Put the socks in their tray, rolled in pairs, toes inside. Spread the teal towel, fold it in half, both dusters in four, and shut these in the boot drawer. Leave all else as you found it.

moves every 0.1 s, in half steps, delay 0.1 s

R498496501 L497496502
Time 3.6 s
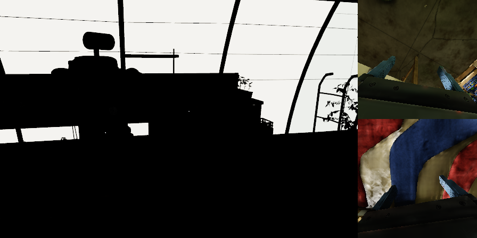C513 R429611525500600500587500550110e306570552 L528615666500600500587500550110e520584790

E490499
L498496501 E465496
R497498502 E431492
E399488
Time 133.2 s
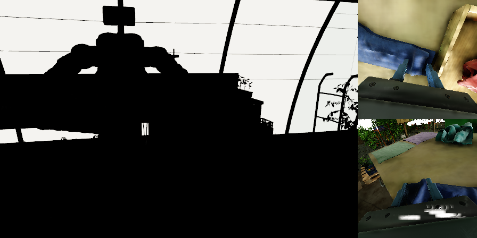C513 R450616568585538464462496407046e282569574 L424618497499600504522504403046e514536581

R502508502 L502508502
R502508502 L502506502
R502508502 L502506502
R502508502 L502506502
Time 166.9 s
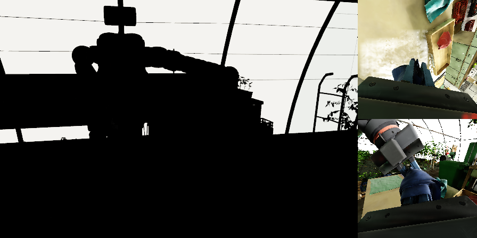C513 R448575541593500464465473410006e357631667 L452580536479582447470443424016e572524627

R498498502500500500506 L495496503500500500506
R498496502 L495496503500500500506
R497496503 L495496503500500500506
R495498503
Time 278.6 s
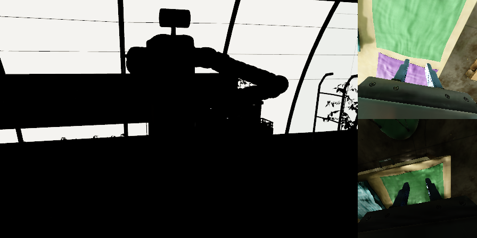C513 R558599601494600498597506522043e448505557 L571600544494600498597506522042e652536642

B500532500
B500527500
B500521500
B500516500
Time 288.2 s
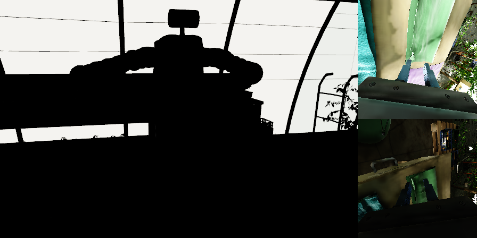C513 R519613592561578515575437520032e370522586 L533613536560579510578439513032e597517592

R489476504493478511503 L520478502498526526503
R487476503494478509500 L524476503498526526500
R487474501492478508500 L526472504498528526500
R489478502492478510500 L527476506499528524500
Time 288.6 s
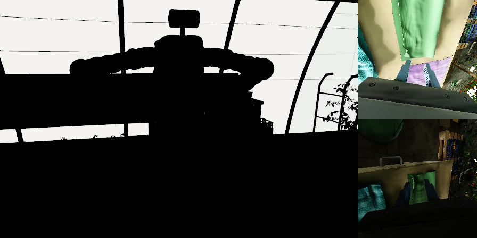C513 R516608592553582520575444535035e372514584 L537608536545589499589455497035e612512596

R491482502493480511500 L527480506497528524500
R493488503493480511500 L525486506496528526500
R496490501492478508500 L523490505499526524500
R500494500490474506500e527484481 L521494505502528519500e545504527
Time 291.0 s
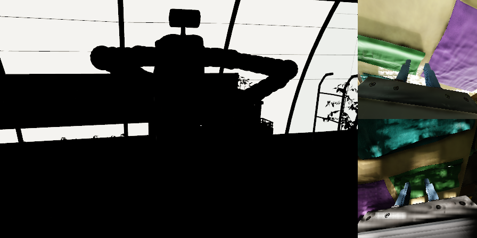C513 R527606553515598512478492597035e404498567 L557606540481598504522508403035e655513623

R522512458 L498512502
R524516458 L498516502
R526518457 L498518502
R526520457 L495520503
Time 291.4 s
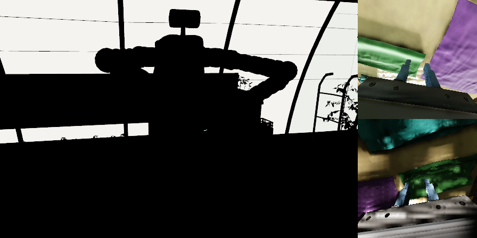C513 R533610543515598512478492597035e412502564 L557610540481598504522508403035e654516622

R524518458 L493520503
R513512476 Le484512488
L498502502
hold
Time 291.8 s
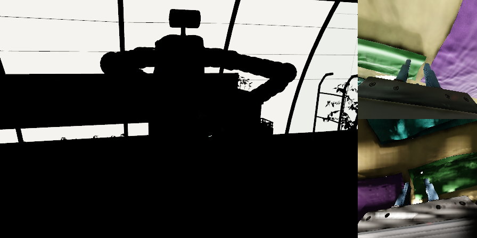C513 R536614537515598512478492597035e417506563 L556613540481598504522508403035e653517621

hold
hold
hold
R498498498 L498498500
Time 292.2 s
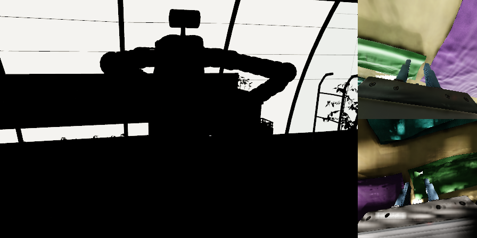C513 R536613537515598512478492597035e417506563 L556613540481598504522508403035e653517621

Re515504497
R498496500
hold
hold
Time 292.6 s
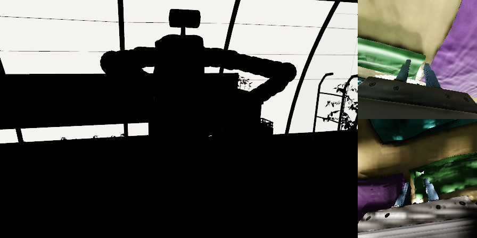C513 R536613536515598512478492597035e417504563 L556614540481598504522508403035e653517621

hold
R500514502498500500500 L499512496
R498530502 L500528492
R497534503 L499532494
R500524502 L500524498
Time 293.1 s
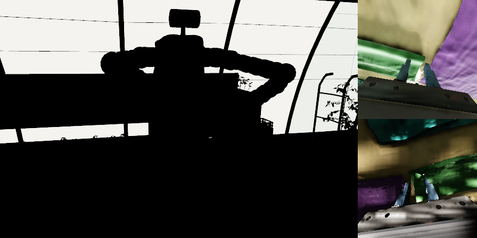C513 R535617536515598511478493597035e418506563 L556617539481598504522508403035e652519621

R500518502 L499518504
R500514502 L499512504
R500508502 L500508502
R500504502 L500504502
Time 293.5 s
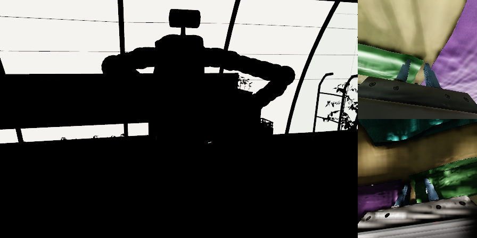C513 R536622536515598511478493597035e418510563 L556621539481598504522508403035e651522621

hold
hold
hold
R497502503500500500496 L499500504502500500496
R497502505502500500491 L499500506502500500491
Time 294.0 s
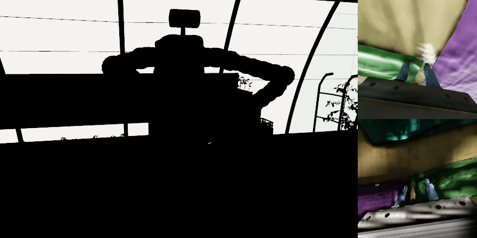C513 R536622536515598511478493597035e419510563 L556622539481598503522508403035e651522621

R496502509 L498502508502500500500
R498502510504500501494 L498500510504500501494
R498502510504500501500 L497500512506500501500
R498502510504500501495 L495500511506500501494
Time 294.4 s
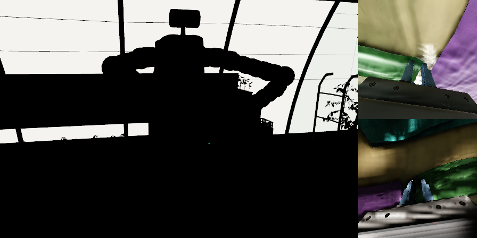C513 R535622537515598513478491597021e418510564 L556622539481598505522509403021e651523621

R498502510504500501500 L495500511506500501500
R496502509506500501492 L496500509506500501492e486508491
R495502513506500501492 L495500511506500501492e484508488
R495502513506500501495 L497500512506500501495
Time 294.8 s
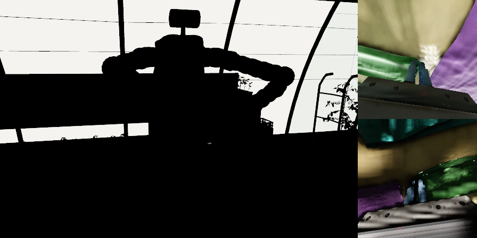C513 R535622539514598516478487597006e418511564 L556622541480598509522513403010e650523620

L498500510504500501495
L499502506502500500495
hold
L501502504
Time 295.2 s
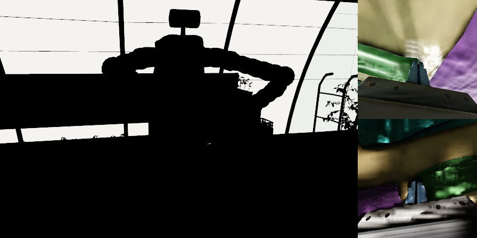C513 R535622540514597518478485596003e418512564 L555622542479597511522515404003e650523620

R497502503
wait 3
R497490505494500499500e507492497 L501490506494502499500
R496478507486500497500e496480499 L500476510486502497500
R495466511484500498500 L499466514485500495500
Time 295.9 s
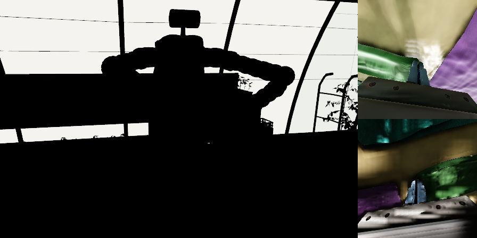C513 R535620540515598514478490597003e417509564 L555620543480598507521511403003e652521622

R496458518482500498500 L498458520483498494500
R494456527477500495500 L494456527477500495500
R491452533471500493500 L493452533471500493500
R488454544469500493500 L490452543469500493500
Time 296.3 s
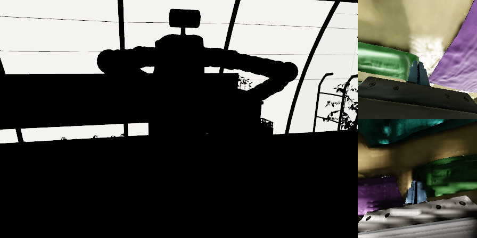C513 R534613544518598501478503597003e413503564 L554613547483598493522497402003e656517624

R487454550467502493500e476470505 L486456552467500493500
R485466556469502493500 L486464554469500493500e519486517
R485472558468500495500 L487474559471500491500e515498516
R483480560470500495500 L487480559471500491500e515512518
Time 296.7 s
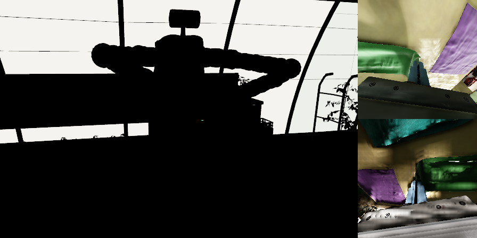C513 R531604556523594475480530593003e405496566 L551604559489594468521471407003e664512631

R484488562471500493500 L484488564471500493500e511524517
R484498564473500494500 L486498564473500494500
R484508564473500494500 L486508564473500494500
R484516562473500494500 L484516562473500494500
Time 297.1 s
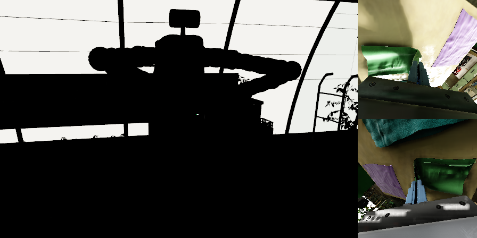C513 R528603569528586457481549585003e401503568 L548603572493586449519451415003e667518635

R485522558474500496500 L485520558475500494500
R486524552478500497500 L486524552481500494500e491546504
R489526547482500496500 L489526547485500495500e489540502
R489530541486500497500 L489530541484500497500e489542504
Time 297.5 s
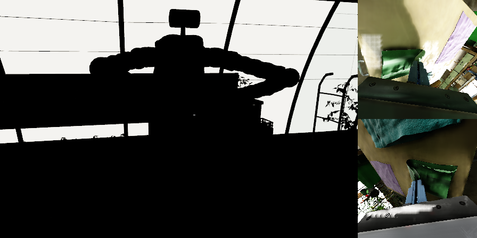C513 R525608579530578445483561577003e402512568 L546607582496578438517439423003e666526637

R490528535488500497500 L490530535486500497500
R493516521492500498500 L495516521
R498506510496500499500 L498504510
L500498502
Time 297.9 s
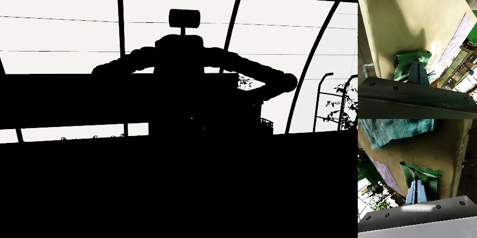C513 R524613585532573440484567573003e403521569 L544613588497573432516433427003e664534638

hold
hold
hold
hold
R496508518 L498506516
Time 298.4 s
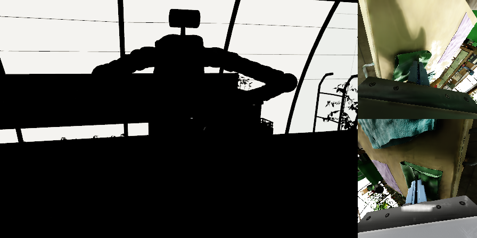C513 R524613585532573440484567572003e403521569 L544613588497573432516433427003e664534638

R493516533e510518500 L496514528
R493516533 L494516527
R495510523500500500528 L496508520498498500527
R497502512 L497502512
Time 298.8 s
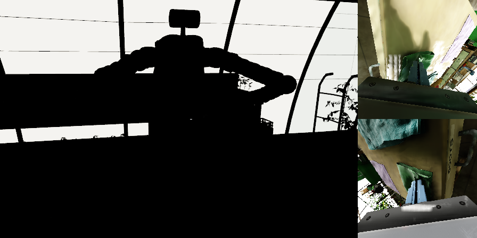C513 R523616590532573439484567572003e404524570 L543615592497573432516433427003e664537639

L499498506500500500500
R500494502 L500496502
hold
hold
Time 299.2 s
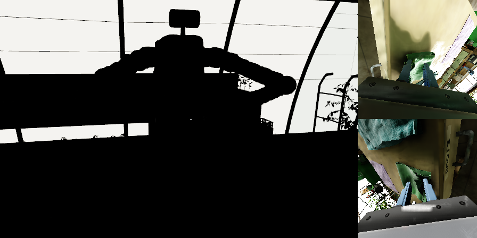C513 R523616591532573440484567572031e405525570 L543616593497573432516433427030e664538639

hold
R495490511 L495488513502500500500
R493480521502500500500 L493478523504500501500
R493476521504500501500 L493474521504500501500e501484494
R495474515506502501500 L497474512504498501503
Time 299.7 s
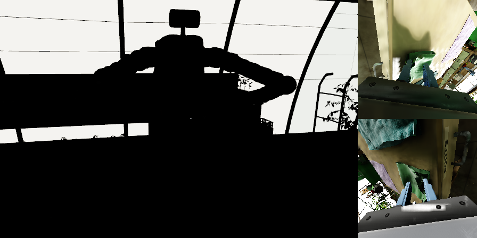C513 R522614593531573440484567573031e404525570 L543614595497574433517434426030e664537639

R496472507512512503500 L508472502510490502500
R498470502516522504503e508484494 L520470492516480504500
R498466500518526502500e508482494 L534466477519474506500
R500464498520526502504e505482495 L544466467519472506500
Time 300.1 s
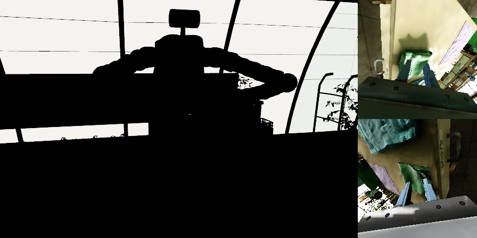C513 R521608594524580444491559580032e405521569 L545607595501580440526441423033e666532639

R501464496520528502500e505484495 L554466461517472506500
R501466494518528502500 L560466454517472506503
R501476494518528502500 L558476452520472504500
R502484492518528502500 L554482453517474506500e512472509
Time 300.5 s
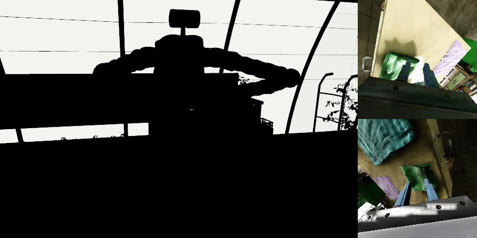C513 R521601593513587452507547588035e406519568 L557601586508587452544453423034e671524643

R504492491515528499500 L547490453513474507500e509478506
R507496489511528496500 L541496454508474508500
R513498489509528496500 L541498454508474508500
R517500489509528496500 L539498453508476508500
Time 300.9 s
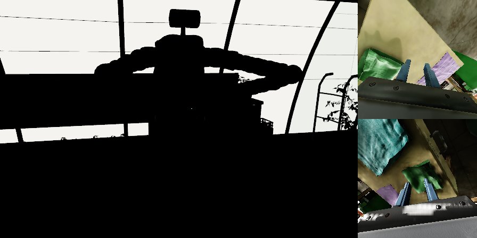C513 R523600591505591459524538589035e407520568 L566600576512592461559462428036e673521644

R523500489509528496500 L540498451506476508500
R530498486507528495500e530514494 L537500453506474508500
R536498484507528495500 L538500451506474508500
R538500484509528496500 L536498449506474510500
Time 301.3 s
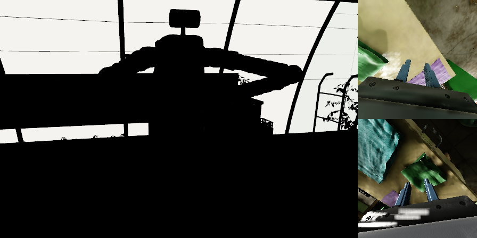C513 R529600587499594466545531584035e414525567 L576600565512595470575471440036e674521646

R545500483509528496500 L536498449506476510500e490500488
R547500482507528495500 L536500449506476508500
R553500481507528495500 L537500447506474508500
R555502482507528495500 L535500446506474508500
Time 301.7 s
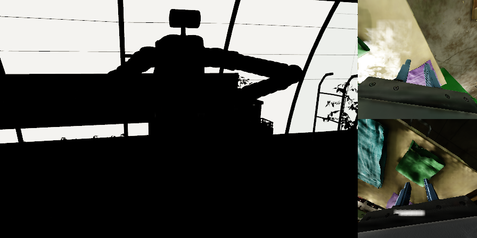C513 R538601584496596472560525576035e421528566 L583601555511597477585479452036e673521645

R562502481507528495500e556520496 L535500446506476508500
R566502478510528494500 L535500442506476510500
R571502477510528494500 L535502442506474510500
R575504476508528494500 L534504440506474508500e473510467
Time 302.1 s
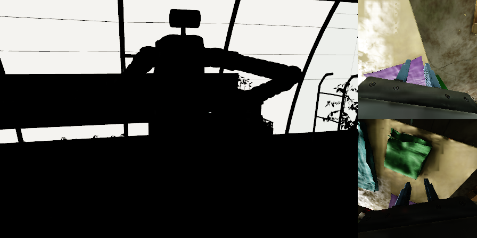C513 R551602579493598479576519563035e432533566 L591602543508598484594487468036e671522642

R577504474507528495500 L530504439506476508500e469510464
R582504473507528495500 L532502438506474508500e467512464
R586506474507528495500 L530506439508474508500e462516461
R590506473507528495500 L530506437506476508500e458516458
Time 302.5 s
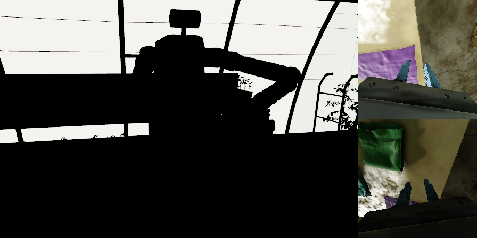C513 R570604573493599488589512544035e451539567 L600603527504600491599495488036e665524636

R592506472508528494500 L531506435506476510500
R595508470508528494500 L531506433506474510500
R597510470508528494500e600518522 L527508432506474508500
R597510470507526495500e601512525 L527510436507476506500
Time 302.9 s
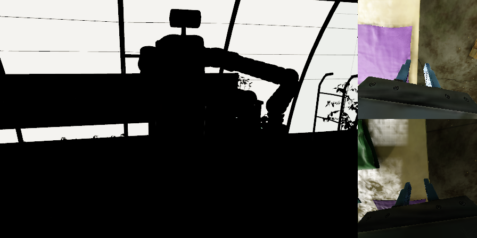C513 R590606566494600496597507525035e470543570 L607606513498600497600502506036e657527628

R562504481505518497500 L515504458503486505500
R520500494
hold
L495494505498500498500
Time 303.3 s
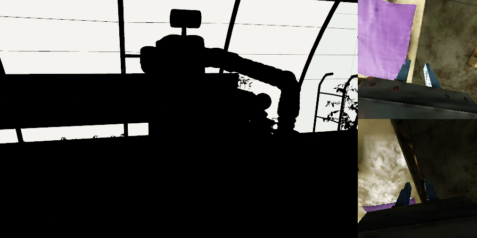C513 R602608562495600500599505515035e478544572 L610608505495600500599505515036e654528625

hold
hold
hold
hold
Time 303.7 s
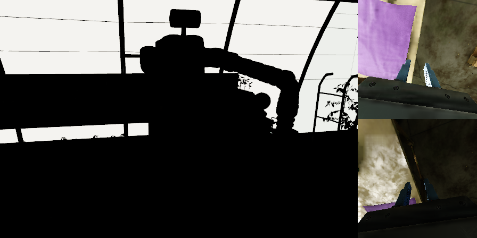C513 R601607563495600499599505515035e478544572 L610607506496600499599504515036e654528625

L496494501
hold
hold
hold
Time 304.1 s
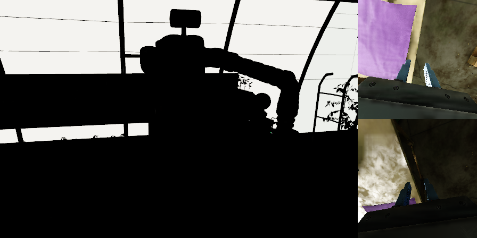C513 R601607562495600499599505515035e478544572 L610607506496600499599504515036e654528625

hold
B501500500
B504498500
R498496502 B508496500
B511494500
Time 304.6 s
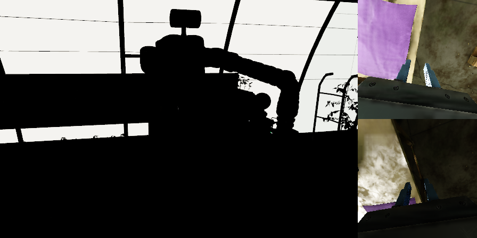C513 R601607562495600499599505515035e477544571 L610607505496600499599505515036e653528624

B515491500
B518490500
B521489500
B522488500
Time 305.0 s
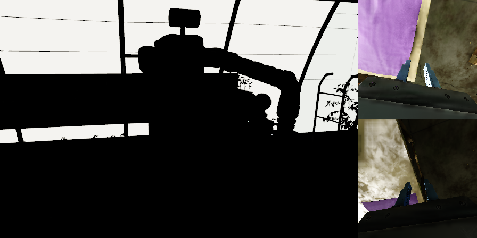C513 R599607555495600499599505515035e475544565 L607607498496600499599504515036e651528617

B523487500
B523487500
B523487500
B522488500
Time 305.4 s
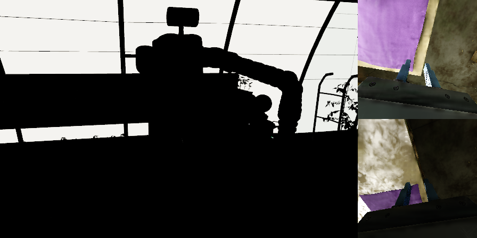C513 R596608545495600499599505515035e472544554 L605607488496600499599504515036e649528607

B519489500
B517490500
B514493500
B510495500
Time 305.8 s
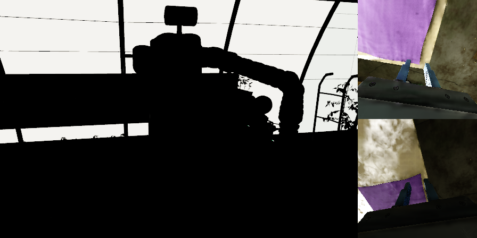C513 R593608535495600499599505515035e470544545 L602607479496600499599504515036e646528598

B505497500
hold
hold
hold
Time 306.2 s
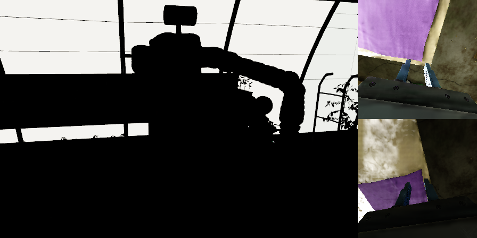C513 R593607533495600499599505515035e469544542 L601607476496600499599504515036e645528595

hold
hold
R496526501 L500526502
R497552503 L500552502
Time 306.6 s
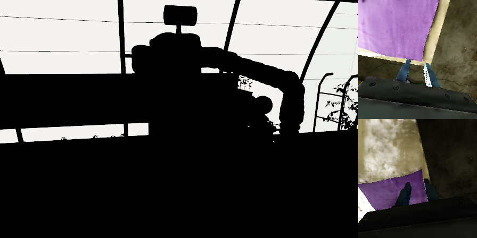C513 R593607533495600499599505515035e469544542 L601607476496600499599504515036e645528595

R497560503 L499562504
R500546502 L500546502
R498532502 L502534502
R497524503 L498522502
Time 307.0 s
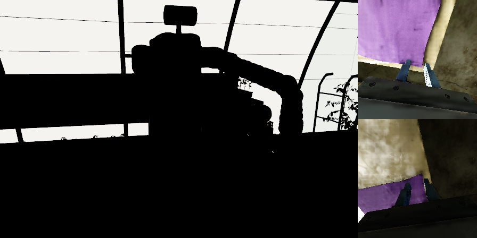C513 R593619533495600499599505515035e469549545 L602619476496600499599505515036e643534595

R498514502 L498512502
R498508502e513504505 L498508502
R498502502e512500503 Le477506483
L498502502
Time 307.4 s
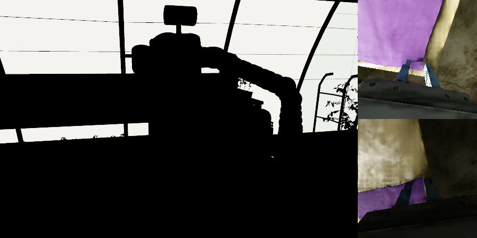C513 R593623533496600499599504515035e470551545 L602623476496600499599504515036e641535594

hold
hold
R496502501500500500495 L496502501500500500494
R494502501500500502490 L492502500500500502489
R492502500 L490502500
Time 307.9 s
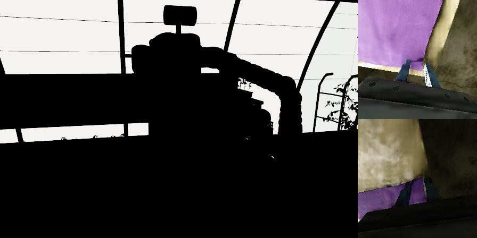C513 R592623533496600499599504515026e470551545 L602623476496600499599504515028e641535594

R490502500500500502495 L487502501499500504494
R488502499500500502500 L485502501
R488502499499500504494 L487502501499500504495
R488502499 L485502501
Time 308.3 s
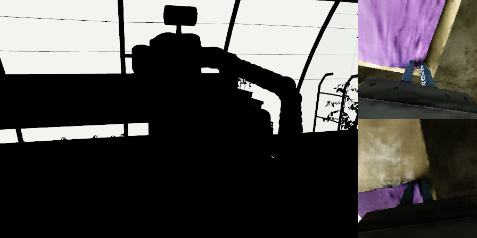C513 R592623533495600499599505515020e469551545 L601623476495600499599505516020e641535594

R489502502499500504493 L487502501499500504492
R485502501499500506493 L484502500499500506492
R485502501500500508495 L485502501501500506495
R490502500
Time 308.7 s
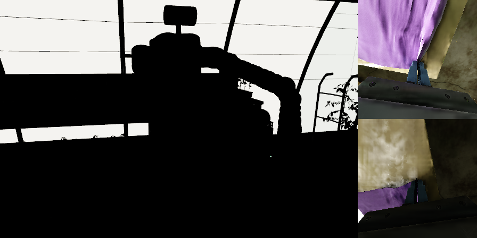C513 R590623532492600498599508515005e469550545 L599623475492600498598508516005e641536594

L491502502500500502500
L495502503500500502500
hold
hold
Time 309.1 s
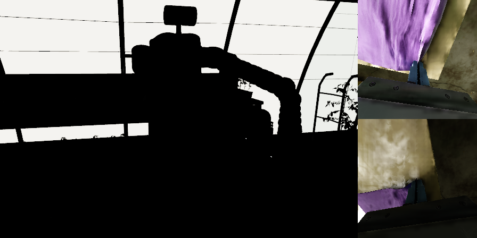C513 R589623532490599499598510515002e470550545 L598623475490599498598510516002e641537594

hold
hold
R493490503499500494500 L493490503501500494500
R491476502501500488500 L491478502503500488500
R487466501503500486500 L488466499502500484500
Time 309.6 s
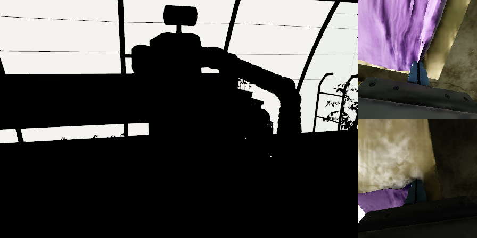C513 R588622532492600499599508515002e468550545 L597622475492600499598508516002e641536594

R484460500504500484500 L484458498502500484500
R474458498503500478500 L476452499503500478500
R466456496504500472500e424508491 L466454498504500472500e449470452
R454458494505500470500 L452456493505500470500e437468443
